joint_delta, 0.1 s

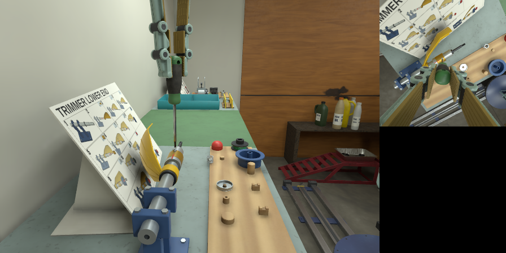R joints -24 46 59 0 75 64, 914 387 330, 0 0 -100, -64 -77 0, 31. Torso joints 147. Base. Camera 833 904 347, 9 -96 -28, -100 -9 -1

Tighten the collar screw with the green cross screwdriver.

R500500501499499305491 B500500500
